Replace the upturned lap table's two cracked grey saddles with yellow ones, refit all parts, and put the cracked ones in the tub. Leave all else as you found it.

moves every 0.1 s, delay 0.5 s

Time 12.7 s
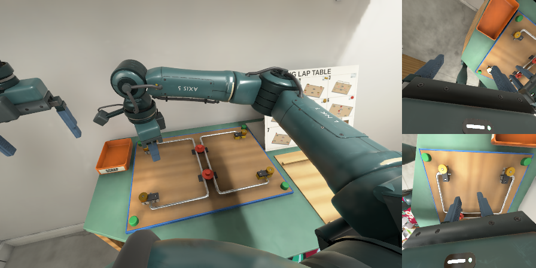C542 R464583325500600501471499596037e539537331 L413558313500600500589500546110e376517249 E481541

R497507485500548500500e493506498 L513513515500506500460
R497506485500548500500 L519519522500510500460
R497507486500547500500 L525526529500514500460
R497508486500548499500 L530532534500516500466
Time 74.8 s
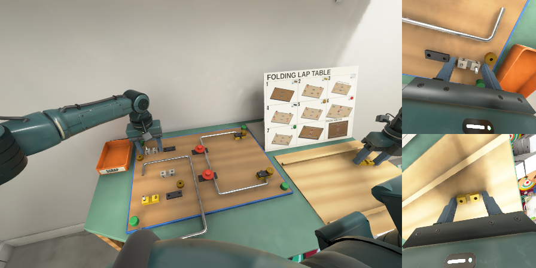C542 R651612343500600500600500494050e627539273 L450611355500600500403500477051e416542289 E481541

R490482500500496500500 L501478499e497485500
R481481501500491500500e502500495 L503472497e496484498
R466486502499483500500e502502492 L508477491e494485497
R453494503500477500500e501502494 L516488482
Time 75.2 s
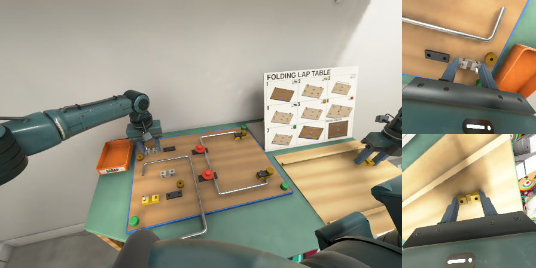C542 R651612343500600500600500494047e627539273 L450610355500600500403500477047e415541289 E481541

R442497503500472501500e501500498 L523499474
R435497504499468501500e499499504 L530506468
R432497504499467501500e498500511 L530511467
R433497504500467501500 L527513471
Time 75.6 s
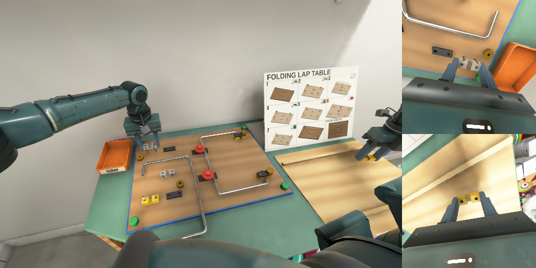C542 R644604343500600500600500504047e628539269 L451601354500600500403500477047e414535289 E481541

R432497504500466501500 L519518480
R434497505500467501500 L509520490
R433498505499467501500 L503517496
R432497504499467500500 L501511499500500499519
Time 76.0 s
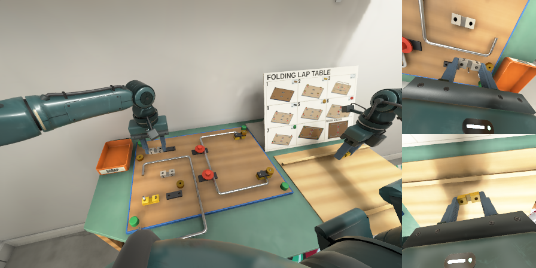C542 R618602345501600500588499547047e627539271 L462601342499600500403500477047e411533288 E481541

R433497504500467500500 L500505500
R433497504500467501500e476495542 L499501501500500500500e499501501
R433497505500467501500e470494543 Le500499501
R433497505500467501500e465494544 L500499500
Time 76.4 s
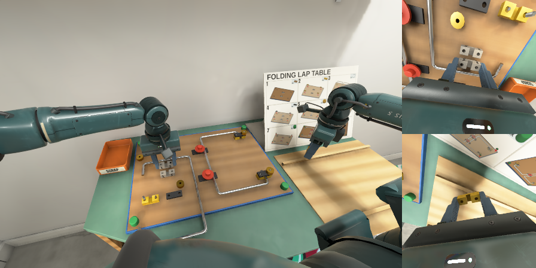C542 R588601346500600500554500584047e624538283 L469608334500600500403500477047e412537288 E481541

R434497504500468501500 L500495500
R433496505500467501500 L499488500
R433497505500467501500 L494481499
R434497504500468501500 L486477499
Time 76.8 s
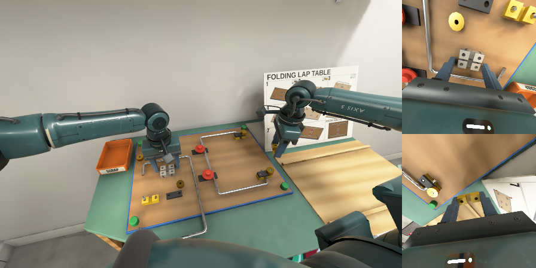C542 R558600348501600500505500600047e613537302 L469611334500600500403500477066e412538288 E481541

R432496504500467501500 L472480497
R433497505500467500500 L458486496
R433497505500467501500e438497518 L448489495e465492477
R432497505500467501500 L441489495e464491473
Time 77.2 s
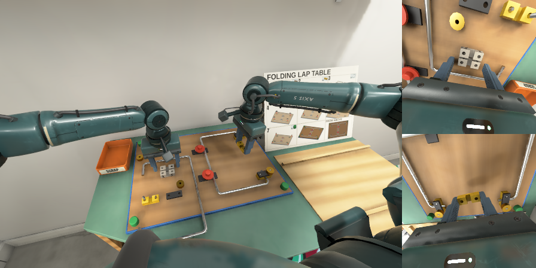C542 R528598350500600500456500590047e593536320 L469607334500600500403500477066e411535287 E481541

R433497505501467501500 L440489494e466493471
R434497505501468501500 L440489494500499500500e470494471
R437497505500469501500 L440489495
R441498505500471501500 L441490495
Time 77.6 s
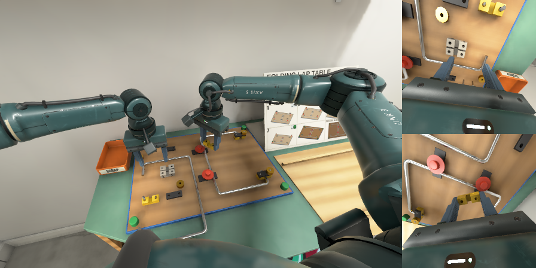C542 R499597352501600499418501557047e566535331 L454599333500600500403500477066e398531280 E481541

R453501504501477501500 L449491496
R466504504501483501500 L459492496
R482508504501491501500 L473495497
R493511502 L483497499
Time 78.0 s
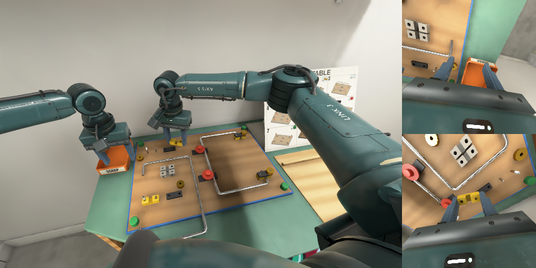C542 R469595353501600499401501511047e537536331 L428594330501600500403501477066e384529266 E481541

R499508501 L493499500
R501503501500500500500
L500500500
hold
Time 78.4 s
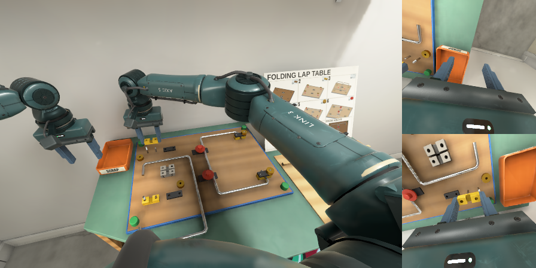C542 R450596354500600500402500478047e519538325 L407590328501600500403501477066e378529258 E481541

hold
R501503500
R501506501500499500500
R500506501
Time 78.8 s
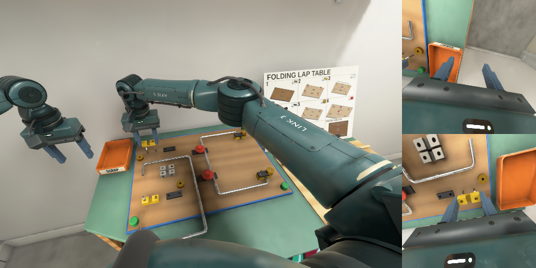C542 R450599355500600500403500477047e519539325 L404590328501600500403501477066e378529258 E481541

R500504501
R500503501
hold
R499501500
hold
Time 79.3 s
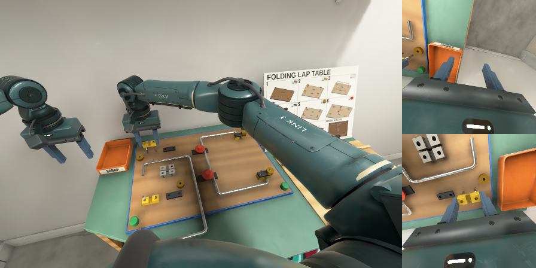C542 R450601355500600500403500477047e519540325 L404590328500600500403500477066e378529258 E481541

R499501499
R500501498
R502501499
hold
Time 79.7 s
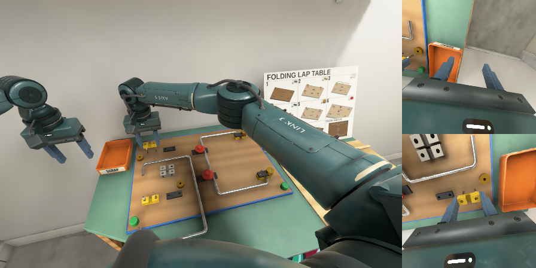C542 R450602355500600500403500477047e518540325 L404590328500600500403500477066e378529258 E481541

R501500501
R501501502
R500502501
R500503500
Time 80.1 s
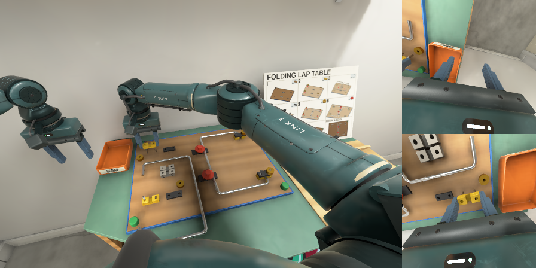C542 R450602355500600500403500477047e519541325 L404590328500600500403500477066e378529258 E481541

hold
hold
hold
R500503500
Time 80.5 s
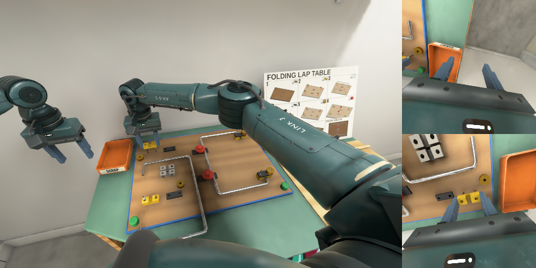C542 R450602355500600500403500477047e519541325 L404590328500600500403500477066e378529258 E481541

R500505500
R500506500
R500506500
hold
hold
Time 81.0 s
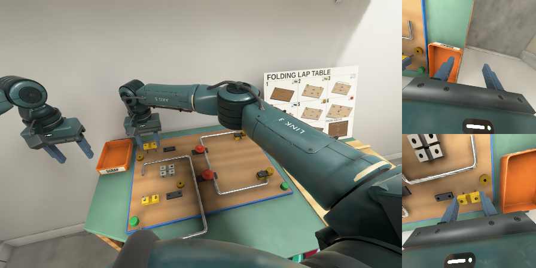C542 R450603355500600500403500477047e519541325 L404590328500600500403500477066e378529258 E481541

R500500500
hold
R500501500
R500504500
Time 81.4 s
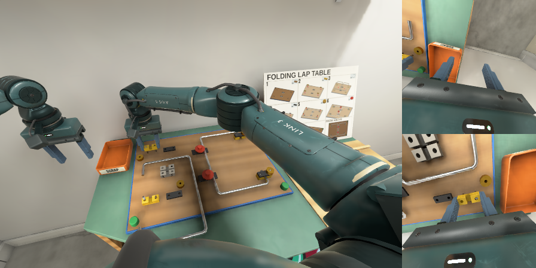C542 R450606355500600500403500477047e518543324 L404590328500600500403500477066e378529258 E481541

R500508500
R500510500
R500509500500500500519
R500506500
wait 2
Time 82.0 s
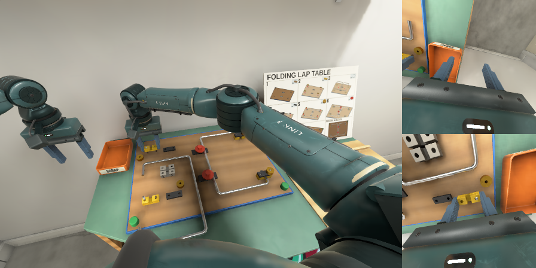C542 R450607355500600500403500477047e518544324 L404590328500600500403500477066e378529258 E481541

hold
hold
R500494500
R500487500
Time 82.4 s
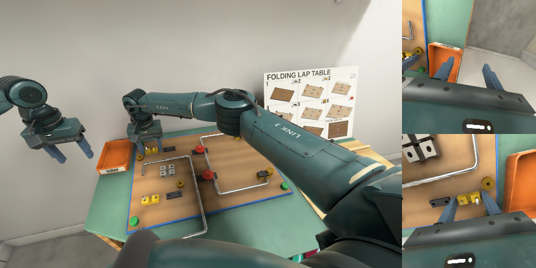C542 R450610355500600500403500477066e518545324 L404590328500600500403500477066e378529258 E481541

R501478499
R504473497500500500460
R512478490500500500460
R521488482500500500462
R532495474
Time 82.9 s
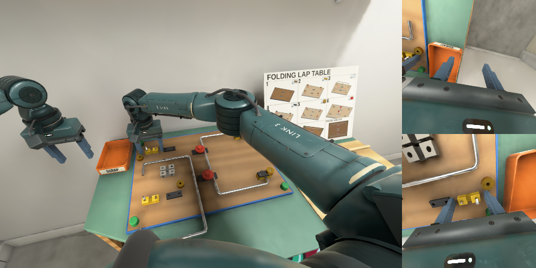C542 R450608355500600500403500477066e518543324 L404590328500600500403500477066e378529258 E481541

R540500467
R546502462
R547502461
R547503461
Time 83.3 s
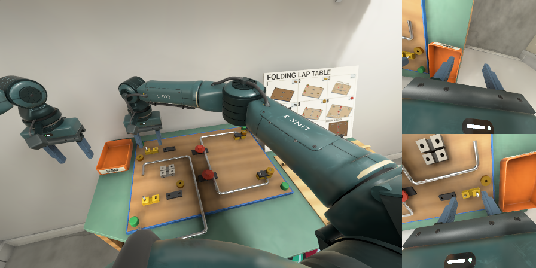C542 R454599352500600500403500477047e527538328 L404590328501600500403500477066e378529258 E481541

R546503461
R540502466
R532501473
R522502481
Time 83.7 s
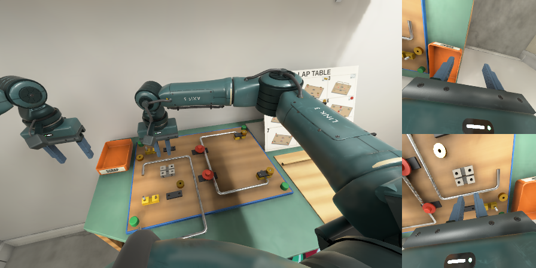C542 R471599337499600501403499477023e549537332 L404590328501600500403500477066e378529258 E481541

R514501488e510498498
R506501495e504496499 Le500497499
hold
R500500500
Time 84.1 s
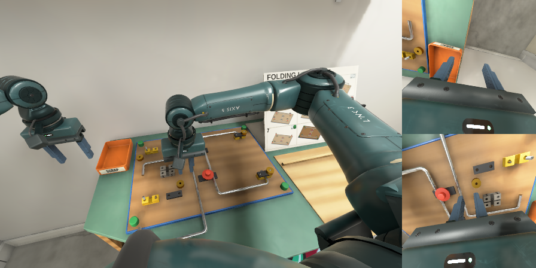C542 R490600322499600501403499477023e566537331 L404590328501600500403500477066e378529258 E481541

hold
hold
hold
R499505499
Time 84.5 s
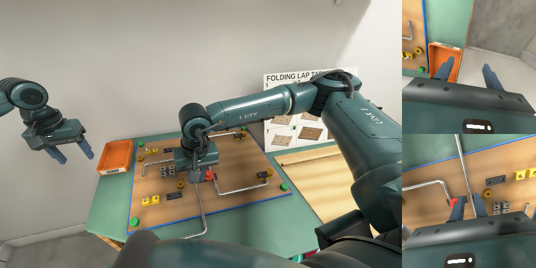C542 R495600318500600500403500477023e569536330 L404590328501600500403501476066e378529258 E481541

R499511499
R499518499
R499522500
R499519499500501500500
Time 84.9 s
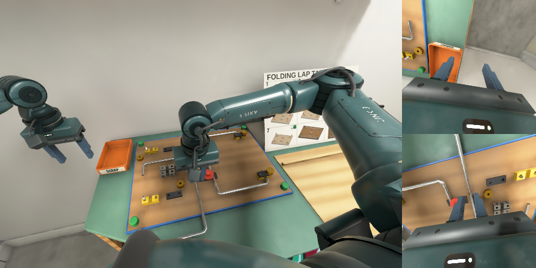C542 R495600317500600500403500477023e569536330 L404590328500600500403500477066e378528258 E481541

R500512500500501500477
R500507500
R500503500
hold
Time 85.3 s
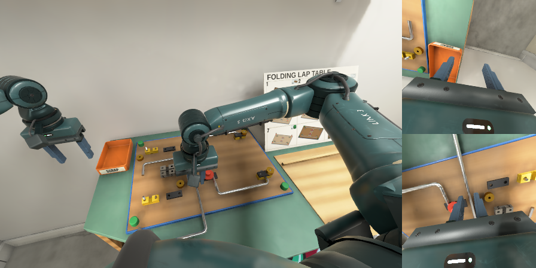C542 R494607317500600500403500477023e568540330 L404590328500600500403500477066e378528258 E481541

hold
hold
R500496500500500503500
R500491500499500506500
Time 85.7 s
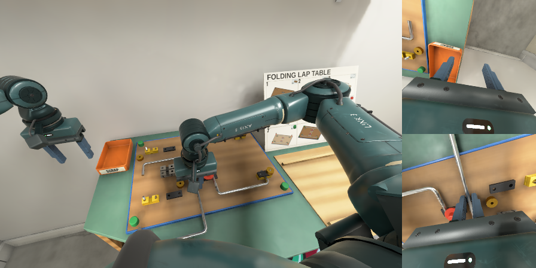C542 R494611317500600500403500478009e567542330 L404590328500600500403500477066e378528258 E481541

R500487501498500509500
R499485504498500510500
R498488513498500509500
R497493523498500506500
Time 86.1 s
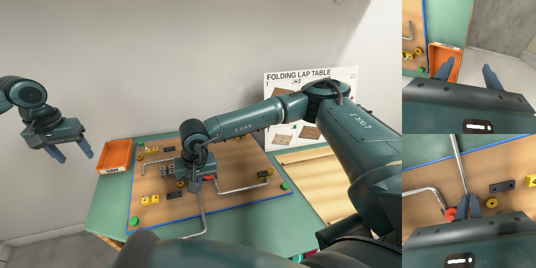C542 R494610317498600500403498478008e568541330 L404590328500600500403500477066e378528258 E481541

R497498531499500504500
R497500537
R498501535500500502500
R498503528
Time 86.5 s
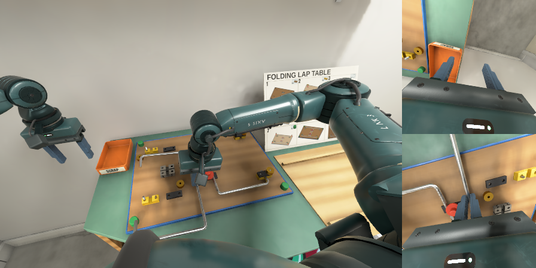C542 R494605320485599497404485477008e577541328 L404590328500600500403500477066e378528258 E481541

R500506517
R501508508
R501505502
R500502500
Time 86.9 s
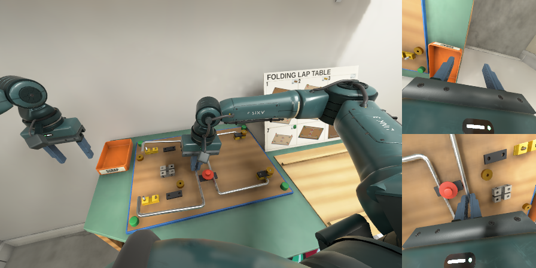C542 R493604334481598495405481477008e578542327 L404590328500600500403500477066e378528258 E481541

R500500500
hold
hold
R501503499
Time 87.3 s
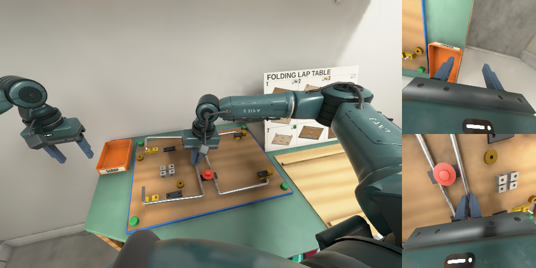C542 R493607339481598496405480477008e577543327 L404590328500600500403500477066e378528258 E481541

R502506500
R506505501
R510502502500500498500
R509500502501500494500e496492502
R506499501502500491500
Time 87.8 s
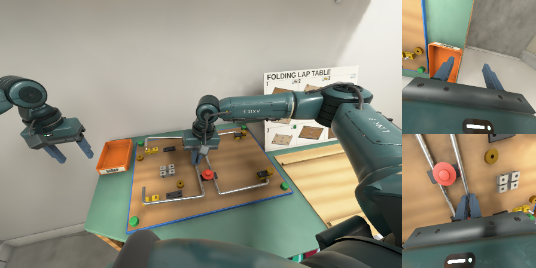C542 R493607339481598496405480477008e577543327 L404590328500600500403500477066e378528258 E481541

R503499501502500491500
R503500501502500493514
R502499501501500496505
hold
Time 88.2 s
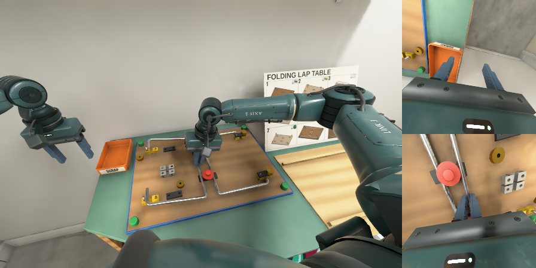C542 R496609340483599496404483477008e578542327 L404590328500600500403500477066e378528258 E481541

hold
R500501499500500500500
R499501499
R497500499
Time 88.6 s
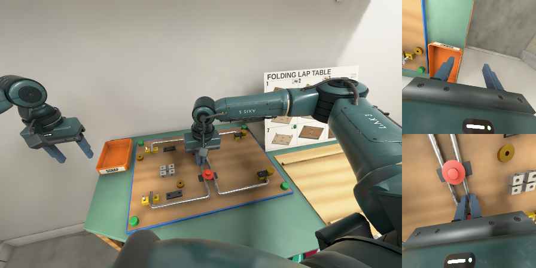C542 R498609340495600499403495477017e573540329 L404590328500600500403500477066e378528258 E481541

R497500499
R498500500
R498500500
R497500499
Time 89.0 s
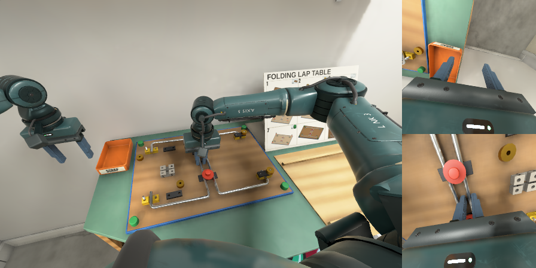C542 R498609340496600499403496477013e573540329 L404590328500600500403500477066e378528258 E481541

R497500499
R498500500500500500509
R499500500
hold
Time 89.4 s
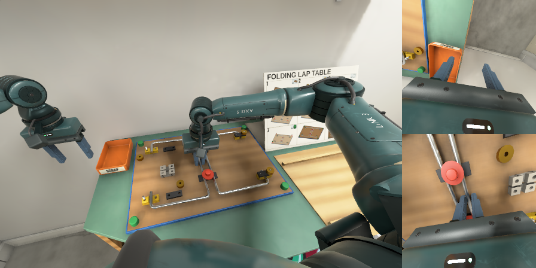C542 R497609340496600499403496477013e572540329 L404590328500600500403500477066e378528258 E481541

hold
hold
hold
hold
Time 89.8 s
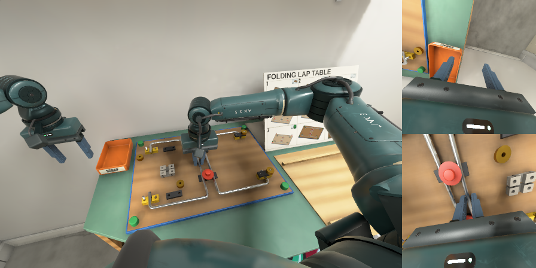C542 R496609340496600499403496477019e571540329 L404590328500600500403500477066e378528258 E481541

hold
R502500501500500500491
R504500501
R504500501
R503500501
R503500501
R503500500
R503500500
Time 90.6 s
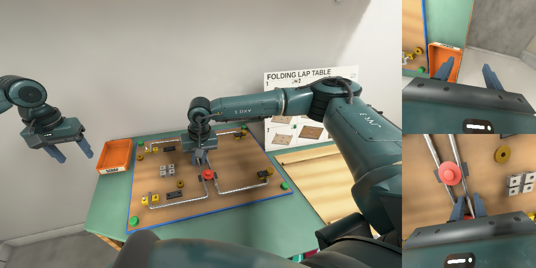C542 R496609340496600499403496477014e572540329 L404590328500600500403500477066e378528258 E481541

R502500501
R499500500
R497500500
R496500499
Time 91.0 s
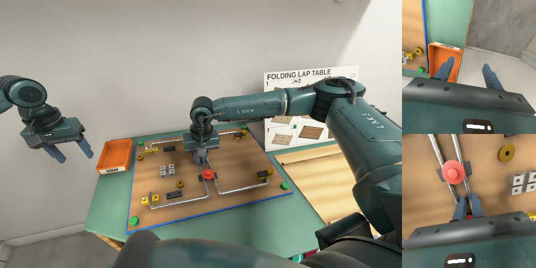C542 R497609340496600499403496477013e573540329 L404590328500600500403500477066e378528258 E481541

R497500499
R498500499
R497500500
R497500500
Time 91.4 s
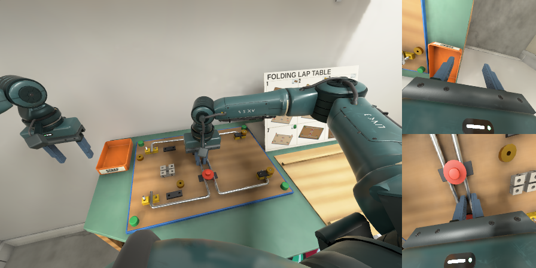C542 R497609340496600499403496477013e573540329 L404590328500600500403500477066e378528258 E481541

R497500499500500500509
hold
hold
hold
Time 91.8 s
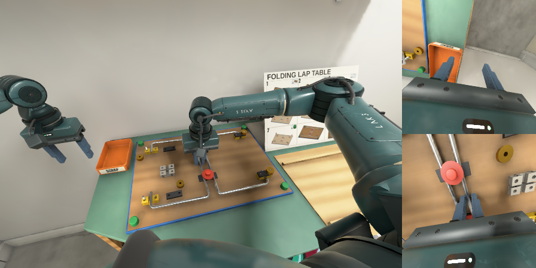C542 R496609340496600499403496477013e572540329 L404590328500600500403500477066e378528258 E481541

hold
hold
hold
hold
